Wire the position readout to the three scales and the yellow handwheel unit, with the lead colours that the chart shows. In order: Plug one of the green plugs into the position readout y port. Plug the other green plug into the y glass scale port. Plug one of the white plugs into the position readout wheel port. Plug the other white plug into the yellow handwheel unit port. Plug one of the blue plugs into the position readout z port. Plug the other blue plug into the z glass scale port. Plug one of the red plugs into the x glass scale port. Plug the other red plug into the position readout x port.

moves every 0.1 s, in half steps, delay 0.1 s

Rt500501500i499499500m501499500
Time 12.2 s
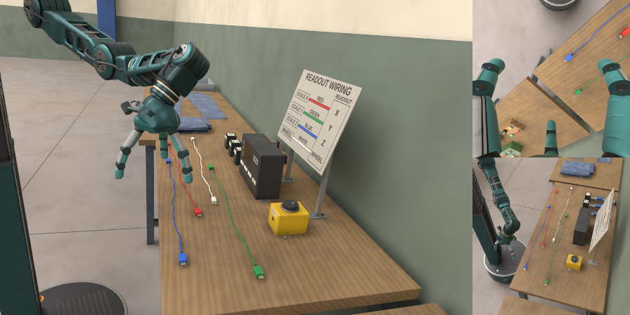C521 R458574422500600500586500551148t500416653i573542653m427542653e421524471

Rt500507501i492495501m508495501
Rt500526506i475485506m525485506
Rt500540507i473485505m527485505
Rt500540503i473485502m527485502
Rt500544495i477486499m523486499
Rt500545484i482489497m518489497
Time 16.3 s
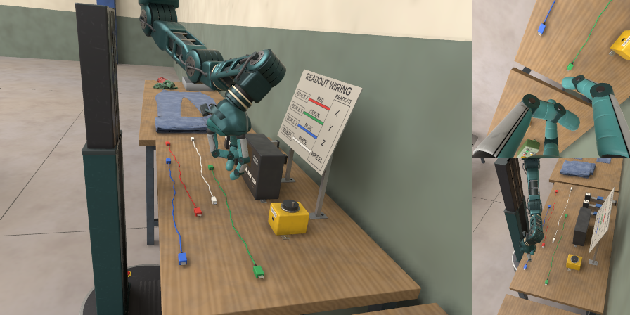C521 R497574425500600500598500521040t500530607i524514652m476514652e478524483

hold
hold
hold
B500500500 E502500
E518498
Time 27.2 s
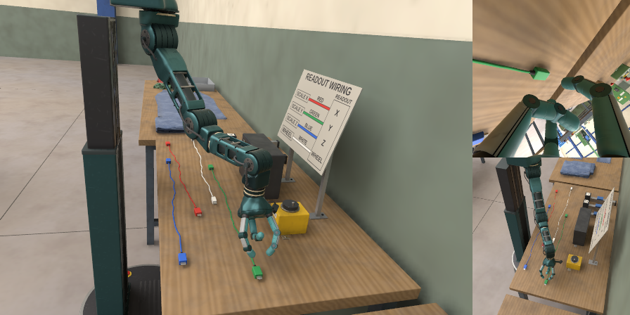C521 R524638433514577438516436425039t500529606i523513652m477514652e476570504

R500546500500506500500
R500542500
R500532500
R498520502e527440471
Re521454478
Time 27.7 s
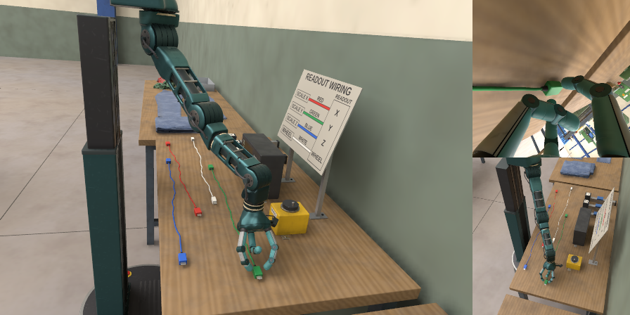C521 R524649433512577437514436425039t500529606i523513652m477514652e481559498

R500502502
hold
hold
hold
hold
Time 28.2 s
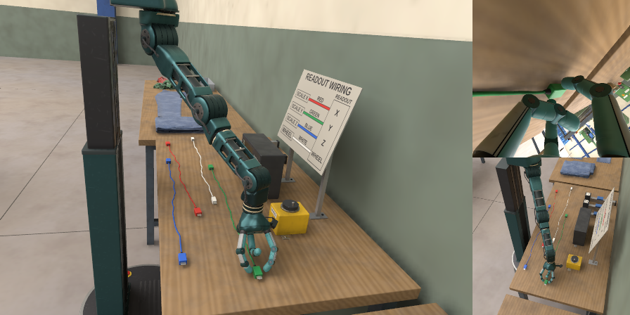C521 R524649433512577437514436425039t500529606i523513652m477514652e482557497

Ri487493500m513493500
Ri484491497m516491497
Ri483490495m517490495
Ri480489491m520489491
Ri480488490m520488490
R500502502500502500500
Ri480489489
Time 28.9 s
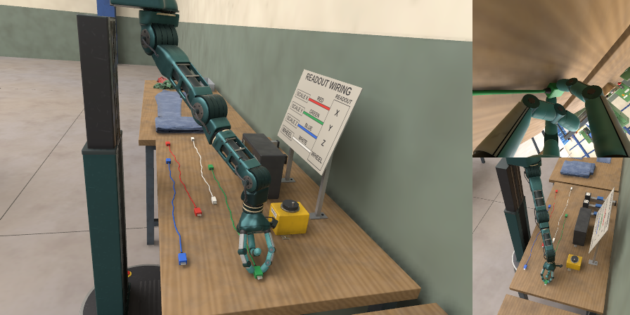C521 R524649433512577437514436425028t500529606i516509654m484510654e482557497

hold
hold
hold
R500494498e486532515
R500484498498500500500e470566534
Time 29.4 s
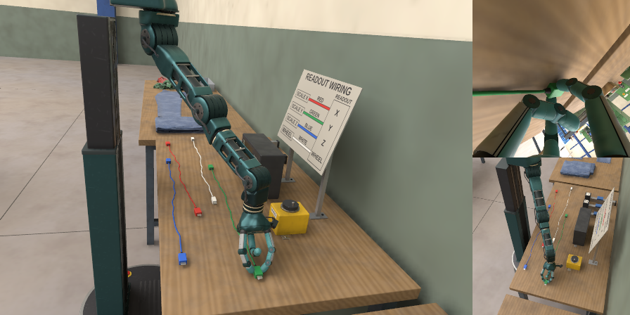C521 R524649433512577437513436424028t500529606i516509654m483510654e481560498

R500468500494500499500e464572541
R500456502492500498500
R500460500492500498500
R500472500
R500486500
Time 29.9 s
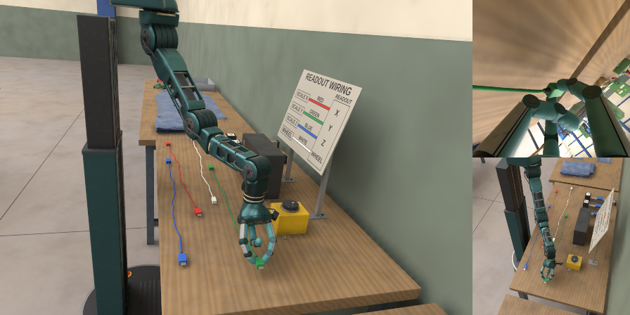C521 R524640433513574433513432428028t500529606i516509654m484510654e475573506

hold
R500500498
hold
hold
hold
B495500500
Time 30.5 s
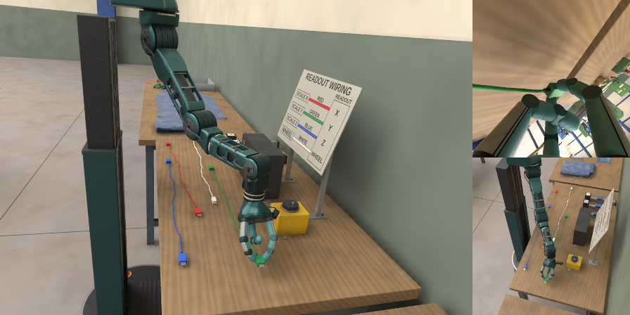C521 R524640433512573433513432428028t500529606i516509654m484510654e475573506

B489500500
B488500500
hold
hold
hold
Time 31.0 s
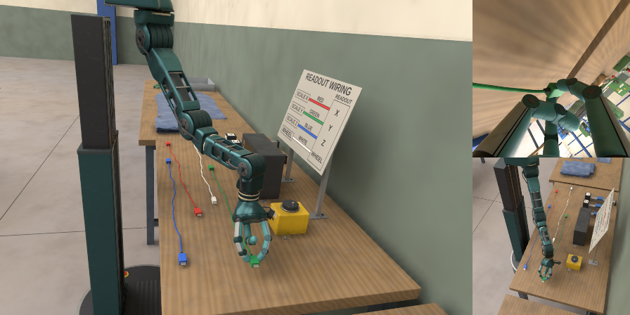C521 R519639432513573433512432428028t500529606i516509654m484510654e471573505

hold
hold
hold
hold
hold
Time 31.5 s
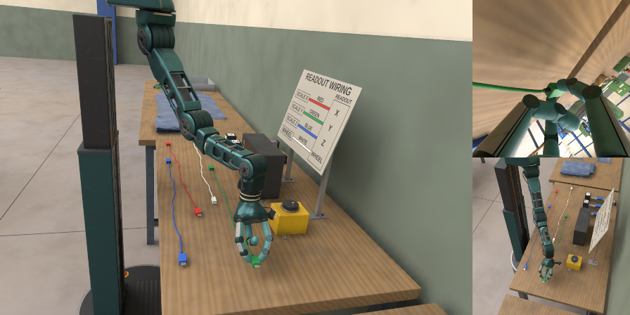C521 R520640432512573433513432428028t500529606i516509654m484510654e471573506

hold
hold
R499500512500496500500
R494498527500490500500
R490498553498482500500
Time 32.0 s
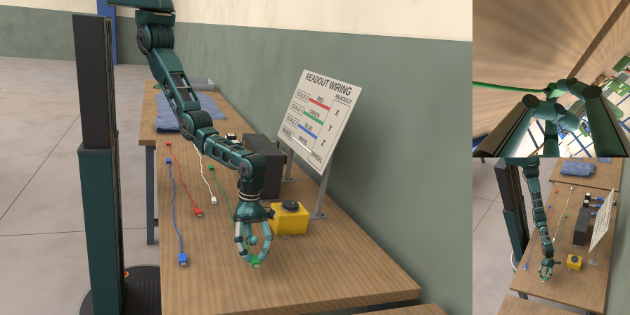C521 R520640434514573434514432428028t500529606i516509654m484510654e469576508

R487494577498474500500
R483494603498466500500
R482494619498460500500
R480494629496458499500
R479492633496456499500
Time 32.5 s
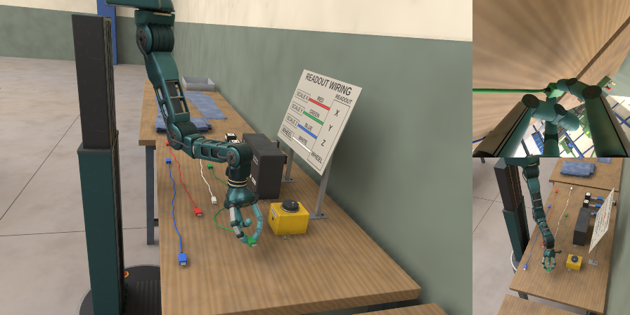C521 R517638459533572439534431436028t500529606i516509654m483510654e453592529

R481494631498454500500
R481494631498454498500
R481494631498454498500
R481494631498454498500
R482494629498456498500
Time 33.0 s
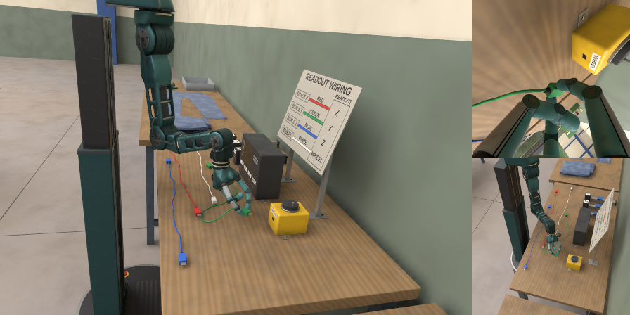C521 R513636491554571454554429454028t500529606i516509654m483510654e438598545

R482494629500456498500
R482492629500454498500
R482492629500454498500
R484494628500454498500
R484494630500454498500
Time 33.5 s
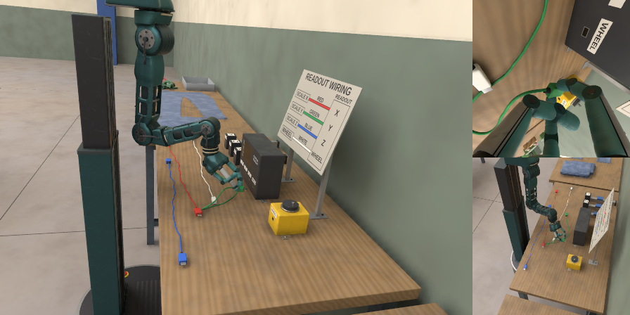C521 R509634527569569479566428480028t500529606i516509654m483510654e419598554

R484494630501456496500
R485494624501458496500
R486494608500462498500
R489496586502468498500
R495498560502478498500
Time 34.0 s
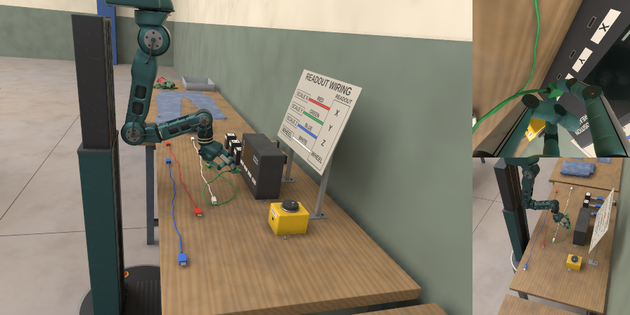C521 R504632562573568509567426509028t500529606i516509654m483510654e411596547

R498498538502486498500
R500498518
R499500506500498500500
R500500500
hold
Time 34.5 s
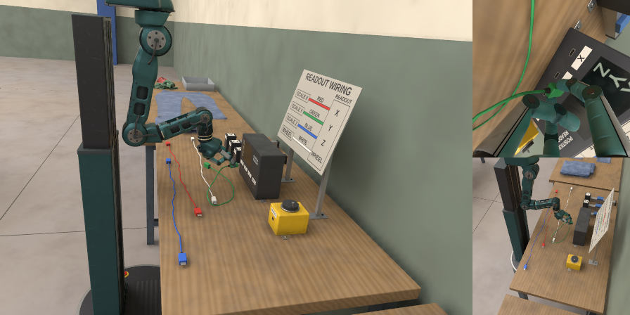C521 R503632570573567516565426515028t500529606i516509654m483510654e412596545

hold
hold
R504510501501500504500
R508522502500500510500
R516536503498500518500
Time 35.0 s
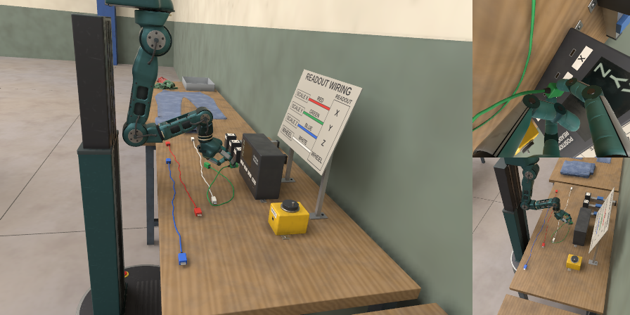C521 R504633570571568516567427514028t500529606i516509654m483510654e414597546

R523544507497500522500
R527534508499500516500
R523514505
R512502503500500502500
hold
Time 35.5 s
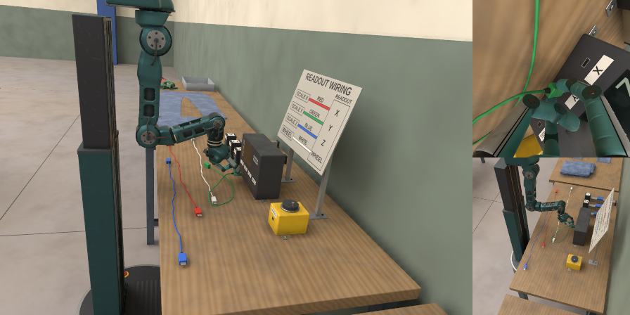C521 R509641571562577515575436515028t500529606i516509654m483510654e424598549

R500500500
hold
hold
R502500500498500500500
R504500501496500499500
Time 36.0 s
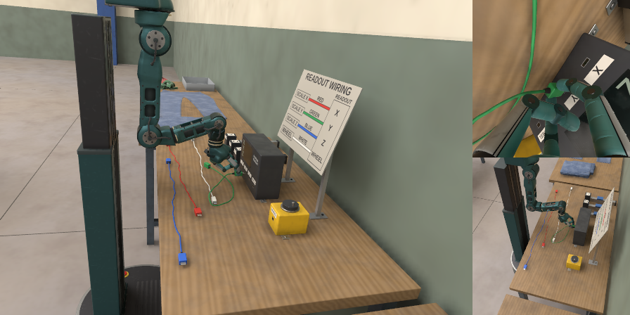C521 R510641571562577515575436515028t500529606i516509654m483510654e424598549

R505500503496500499500
R507500504
R510500502
R512500503
R514500503
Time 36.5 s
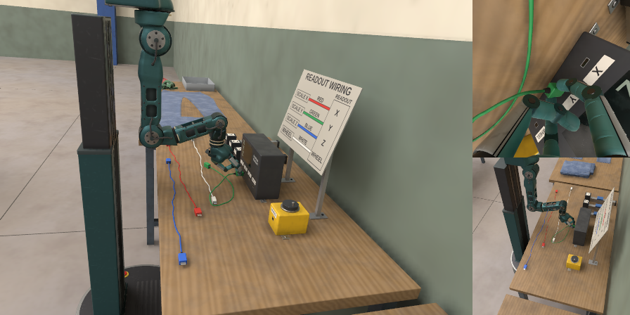C521 R511641571562577513575436517028t500529606i516509654m483510654e426598550

R514500503
hold
R512502503
hold
hold
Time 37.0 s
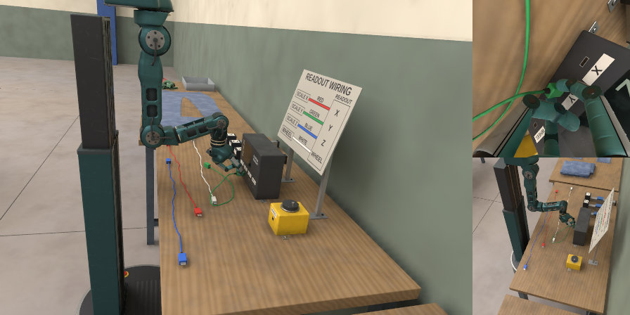C521 R512641572562577513575437517028t500529606i516509653m483510654e427598550

R513500505
R517502506
R519502506
R523502507
R525502508
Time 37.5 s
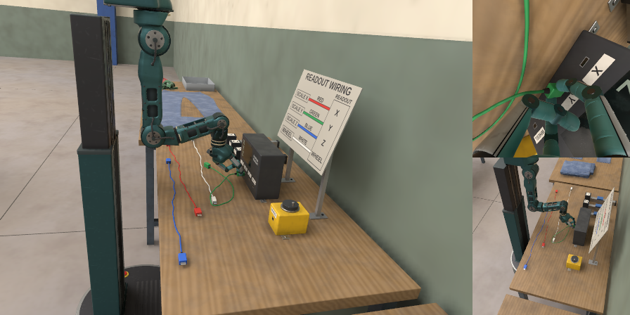C521 R512641572562577513576437517028t500529606i515509653m483510654e428598550

R525502508
hold
hold
R514502503500500498500
R508502502
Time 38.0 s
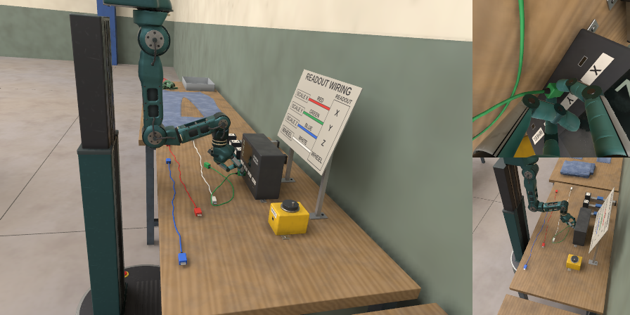C521 R513641572562577513576437517028t500529606i516509653m484509654e429598550

R502502500
R498500500
R498500500
hold
hold
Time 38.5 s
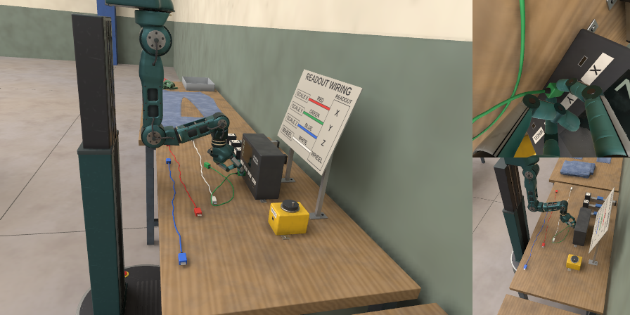C521 R513641572563577513575436517028t500529606i516509654m483510654e428598550

Ri511506500m492505500
Ri512507499m488507500
Ri511507498m487508499
Ri507504500m492504500
Ri500500501m501500499
Ri497498501m504497500
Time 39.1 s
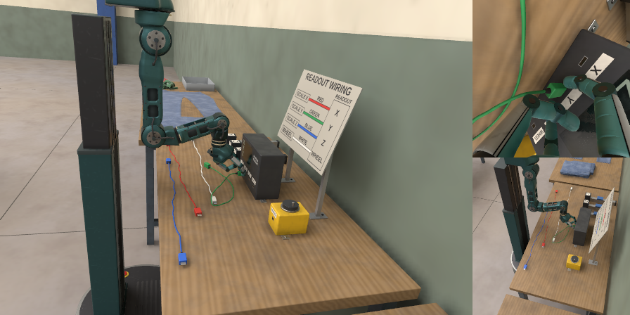C521 R513641572563577513575436517046t500529606i528516652m471517653e428598550

Ri496498500
Rm503498499
hold
hold
R494490499500500498500
R488478499501498496500
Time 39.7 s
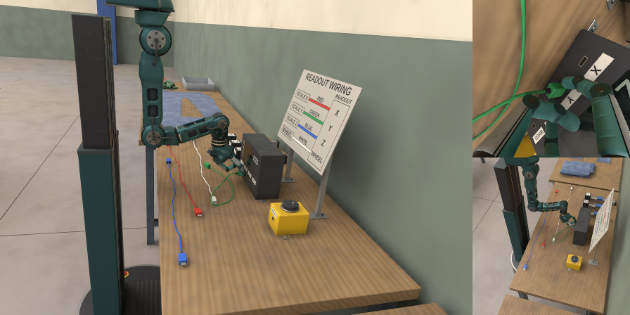C521 R513641572563577513575436517039t500529606i524514653m477513652e427598550

R479468502501488496500
R472466508503476495500
R468480515503460497500
R468498524500448498500
R470508526500444498500
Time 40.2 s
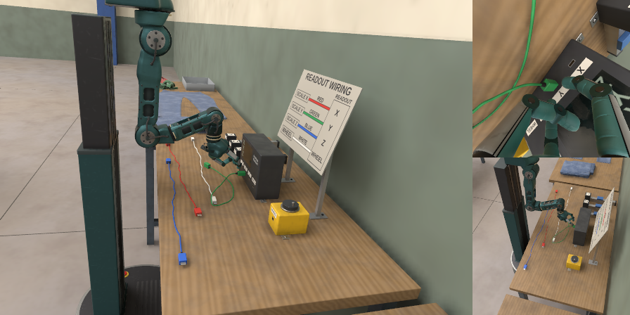C521 R506635575561574528567433531039t500529606i524514653m477513652e421598548

R469508528500442498500
R469508528500440500500
R469508528502440500500
R471508528502440500500
R469508528500442498500
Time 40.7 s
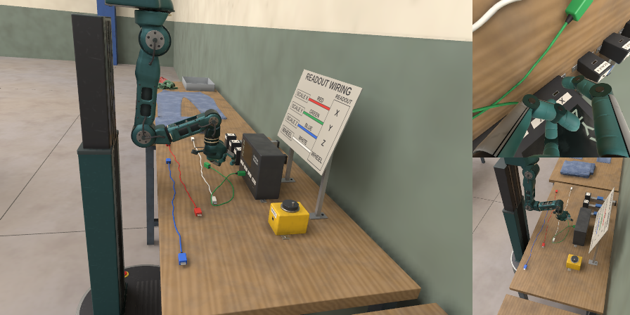C521 R498636582541574554544432559039t500529606i524514653m477513652e419598548

R469508528500442498500
R471506530502440500500
R473506531502440500500
R471508528502444500500
R474506525500452500500
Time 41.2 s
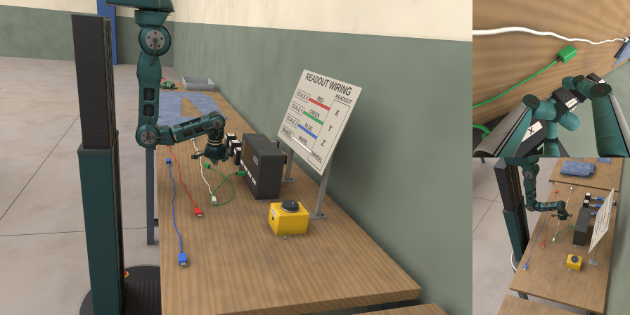C521 R488639591503572569503431572039t500529606i524514653m477513652e425598549

R479504520500460500500
R487504513500472500500
R492502508502484500500
hold
R500500502500498500500
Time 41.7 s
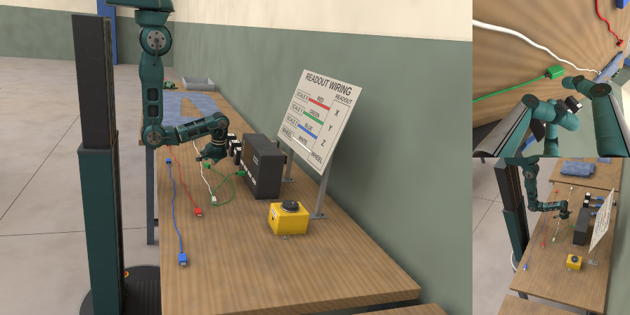C521 R484640595484572568484431570039t500529606i524514653m477513652e428598550

hold
hold
R500500502500496498500
R497502503499492496500
R496504507500486492500
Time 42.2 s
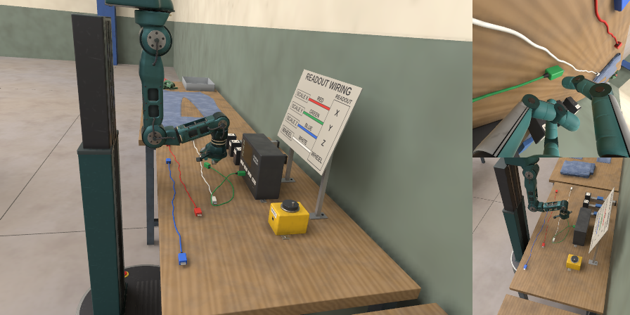C521 R483640596483572567481431570039t500529606i524514653m477513652e428598550

R496506509500482490500
R494508509501478488500
R494508511501476488500
R495508511501476488500
R495508511503476486500
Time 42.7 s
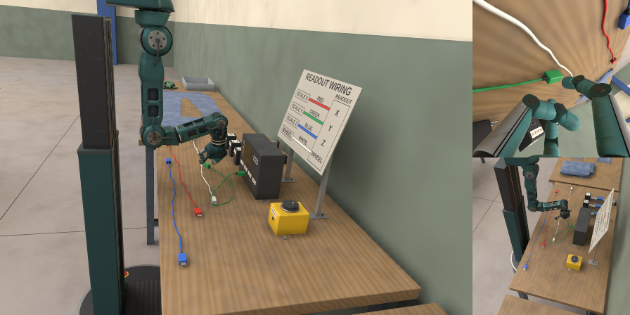C521 R482642598478574563462434564039t500529606i524514653m477513652e427598550

R494508511503476486500
R494510511503478488500
R496518507504484491500
R497528503503490495500
R500528502
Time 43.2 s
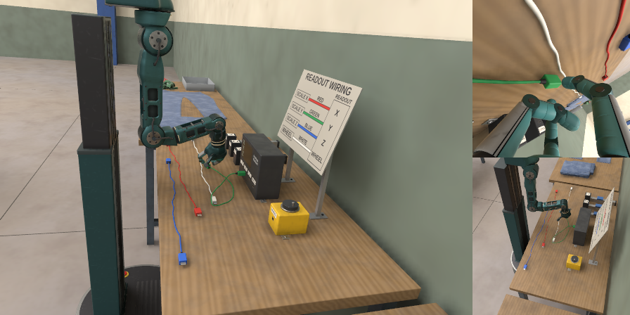C521 R481645601474575561444437554039t500529606i524514653m477513652e425598549

R500522502
R500512500500500500500
hold
hold
hold
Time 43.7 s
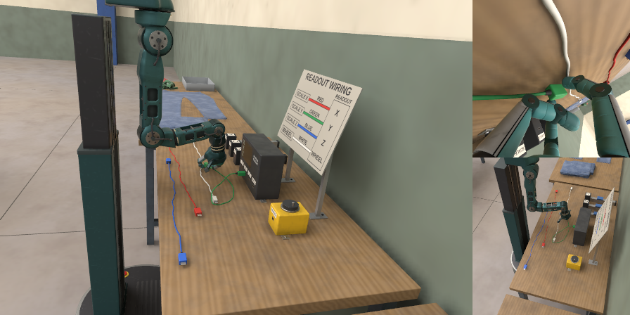C521 R480649601473575561443437553039t500529606i524514653m477513652e425598549

Ri488493500m512493500
Ri483490496m516491497
Ri482490495m517490496
Ri481489491m518490492
Ri480488489m520489490
Rm519489489
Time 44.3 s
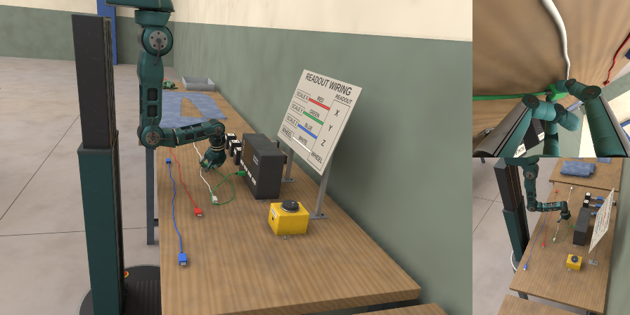C521 R480649601474575561443437553024t500529606i514508653m487508653e425598549

Ri480489488
hold
hold
Ri497498496m502499497
Ri508505498m491505498
Ri511506498m489506498
